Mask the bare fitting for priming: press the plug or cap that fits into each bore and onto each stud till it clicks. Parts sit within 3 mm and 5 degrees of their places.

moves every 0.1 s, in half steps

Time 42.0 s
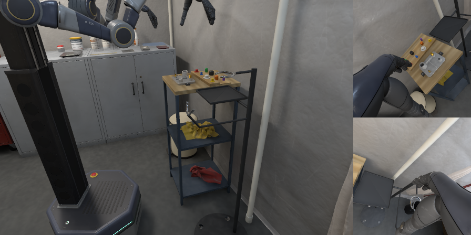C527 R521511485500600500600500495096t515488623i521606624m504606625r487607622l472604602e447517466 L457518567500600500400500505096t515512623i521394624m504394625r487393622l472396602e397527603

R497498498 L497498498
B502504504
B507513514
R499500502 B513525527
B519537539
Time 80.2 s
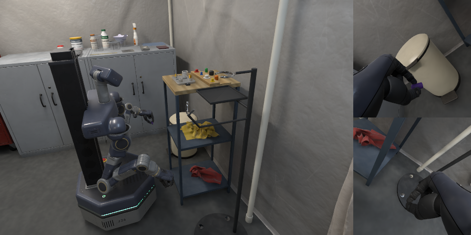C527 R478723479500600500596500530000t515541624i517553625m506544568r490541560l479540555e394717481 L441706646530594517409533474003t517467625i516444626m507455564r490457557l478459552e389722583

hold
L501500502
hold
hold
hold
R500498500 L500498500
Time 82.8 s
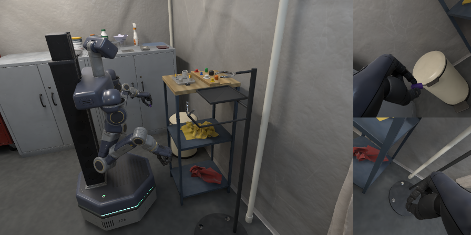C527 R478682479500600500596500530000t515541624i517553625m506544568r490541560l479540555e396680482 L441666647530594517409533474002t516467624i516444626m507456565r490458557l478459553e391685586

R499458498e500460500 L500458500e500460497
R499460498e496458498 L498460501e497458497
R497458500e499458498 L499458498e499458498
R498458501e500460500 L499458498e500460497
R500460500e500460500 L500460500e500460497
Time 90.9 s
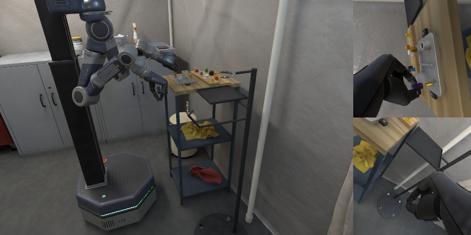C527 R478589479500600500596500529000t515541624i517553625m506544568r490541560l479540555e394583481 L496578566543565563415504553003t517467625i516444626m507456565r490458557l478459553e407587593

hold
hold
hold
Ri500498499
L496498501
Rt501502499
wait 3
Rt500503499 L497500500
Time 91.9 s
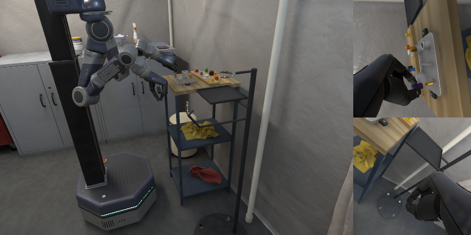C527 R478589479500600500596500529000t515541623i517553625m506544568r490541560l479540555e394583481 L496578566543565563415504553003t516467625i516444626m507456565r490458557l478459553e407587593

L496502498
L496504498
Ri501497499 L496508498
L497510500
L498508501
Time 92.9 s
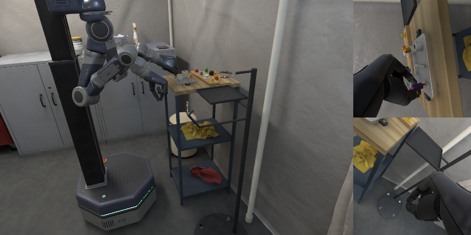C527 R478589479500600500596500529000t514540624i517554626m506543571r490540563l479539557e394583481 L496583566543565563415504553003t516467625i516445626m507456565r490458557l478459553e403587593

Ri500499500m500500505 L497510500
Rt501503498i501494498 L497508500
Rt502510496i502488496m500500498r500501498l500500498
Rt502512495i502486495m500500497r500500497l501500497
Rt501503499i501496499m500500497r500500497
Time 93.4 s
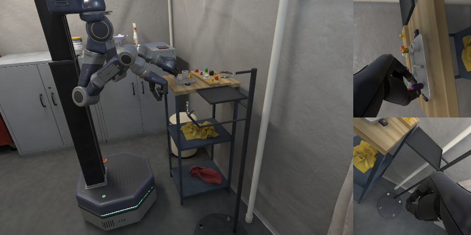C527 R478589479500600500596500529000t515541624i517550625m506544572r490540564l479539557e394583481 L496585566543565563415504553003t516467625i516444626m507456565r490458557l478459553e402588593

Rm500500497r500500497l501501497 Lt499493498
Rt501503499i501498499m500500497r500500497 Lt500496499i501505498
Ri500498499m500500497r500501498 Lt500499500i500501500
Rt500503499l500500499 L498496501t501501500i500499500
Lt501502500i500497500
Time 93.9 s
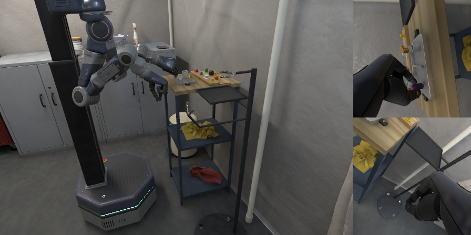C527 R478589479500600500596500529000t514539624i518549625m506544568r490541561l479540555e394583481 L496584566543565563415504553004t516469625i516443626m507456565r490458557l478459553e402588593

Rm500500501l500500501 Lt501503500i500496500
Rl500500501 Lt500506500i499491500m500500501r500500501l500501501
L497498500t499504500m500499503r500500503
Lt499500499i499495499m500500504r500501504l501502503
L497496500i500499499m499500504r500500504l501502503
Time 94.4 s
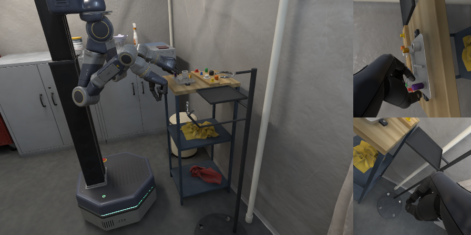C527 R478589479500600500596500529000t514538624i518549625m506544569r490541561l478540555e394583481 L496584566543565563415504553013t516473624i515435625m507456568r490459561l479460555e402588593

Ri501500500 L497492500t499498500m499500504r500500503l501502503
L497488500m500500502r500500502l500501502
Ri500501500 L497486500m500500502r500500502l500500502
Rt501504498 L498486501497498503500m500500502r500500502
L498482501488496505500m500500502
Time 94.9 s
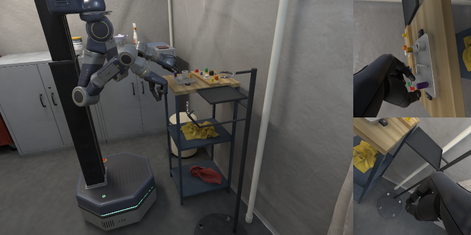C527 R478589479500600500596500529000t514538624i518549625m506544569r490541561l478540555e394583481 L496581566541567562415504552012t515472625i515435625m506456572r490459564l479461558e405587593

L500480503478492508500m500500502r500501501l500500501
Rt500504499 L500480503474488512500r500501501
L500478503469486513500
L498478504469486513500m500500501l501499501
Rl501500500 L497480508469486513500
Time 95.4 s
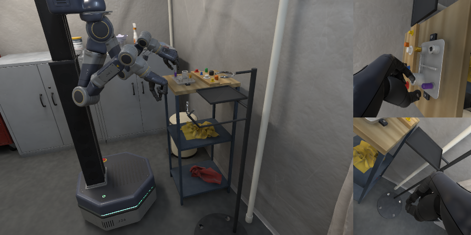C527 R478589479500600500596500529000t514538624i518549625m506544569r490541561l478540555e394583481 L496576566526585545409506540012t515472625i515435625m506456574r490460566l479461559e415584593

L495482510469486513500
L494484511469486513500
L492490512469486513500
Rt500503499m500500499 L491496514468486512500
L488502513468488512500
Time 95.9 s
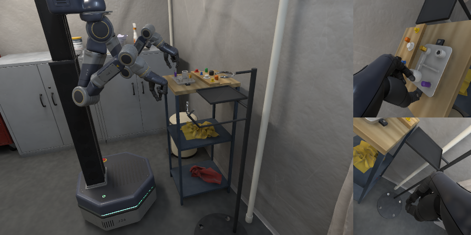C527 R478589479500600500596500529000t514538624i518549625m506544568r490541561l479540555e394583481 L494574568511597522404505528011t515472625i515435625m506456574r490460566l479461560e420582593

L489508512469488513500
Rt501503498 L495512510472488514500
L498512507478490511500
L498510504488494505500
L498508501496498501500
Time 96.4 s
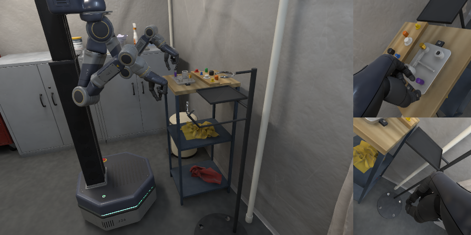C527 R478589479500600500596500529000t514537623i518549625m506544568r490541561l479540555e394583481 L492577569500600501402500518011t515472625i515435625m506456574r490460566l479461560e418583593

Rt500504499i500502500 L497506500
L497506500
L499508498
L498514501
Ri500502500 L498520501
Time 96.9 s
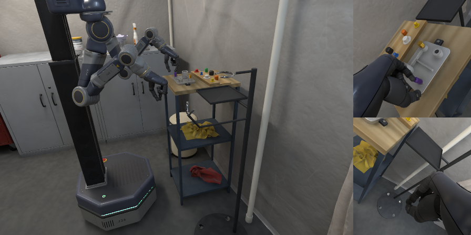C527 R478589479500600500596500529000t514538623i518549625m506544568r490541561l479540555e394583481 L492580569501600500402501518011t515472625i516436625m506456574r490460566l479461560e416584593

L497522500
L496532501i499499501
L496538501
L494538502i499497502
L493530501i499496503
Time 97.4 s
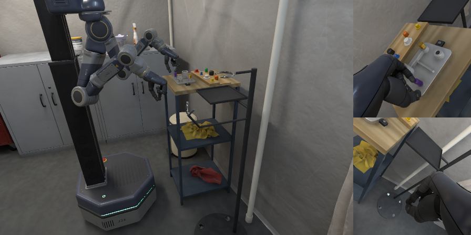C527 R477589479500600500596500529000t514538623i518549625m506544568r490541561l479540555e394583481 L493581569505600499402505517010t515472625i516438624m506456574r490460566l479461560e414585593

L493516501i499494503
L493502501
R501498502 L496490501i499494502
L498482501i499495501
Rt500503499 L497484500i500500499
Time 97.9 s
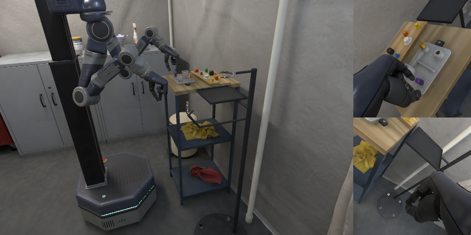C527 R478589479500600500596500529000t514538623i518549625m506544568r490541561l479540555e394584481 L492578569500600500402500518013t515472625i515432627m506456574r490460566l479461560e417584593

Li500503499
Li500503499
hold
L501498502t500503500i500497500
L510494502i500497500
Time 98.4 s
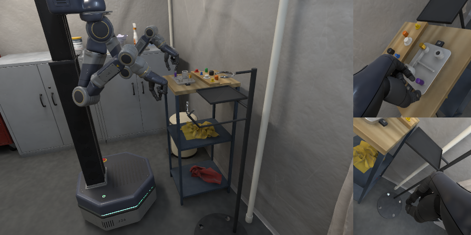C527 R478589479500600500596500529000t514537623i518549625m506544568r490541561l479540555e394583481 L493577569500600500402500518013t515473625i515434626m506456574r490460566l479461560e418583593

L522490504
L539492506
L559496507
L576498508
L586498510
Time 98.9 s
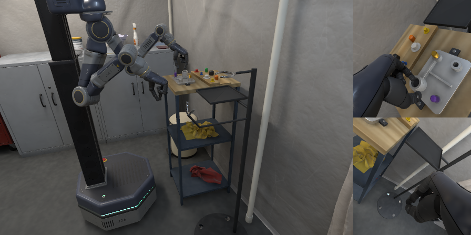C527 R478589479500600500596500529000t514537623i518549625m506544568r490541561l479540555e394583481 L509576571500600500402500518016t515475625i515432626m506456574r490460566l479461560e428578594

L589498511
L589498511
L587500512
L579504511
L563512509
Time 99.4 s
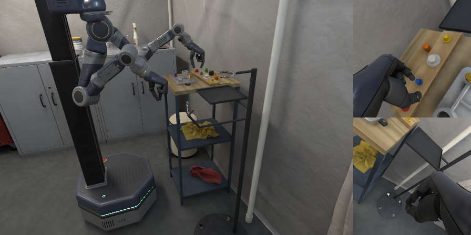C527 R478589479500600500596500529000t514537623i518549625m506544568r490541561l479540555e394583481 L532577574499600500402499518016t515475625i515432626m506456574r490460566l479461560e442567594

L542518506
L518522503
L503518500
L497510500
hold
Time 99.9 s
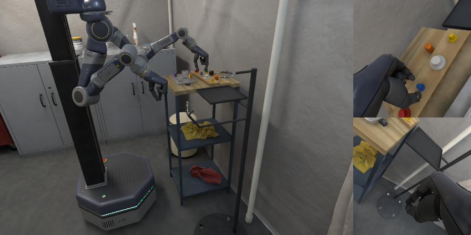C527 R478589479500600500596500529000t514537623i518549625m506544568r490541561l479540555e394583481 L536581574500600500402500518016t515475625i515432626m506456574r490460566l479461560e444566594

hold
L497510500t500496500i500504500
L499522498t500493500i500507500
L499524498
L497518500t500495500i501507500
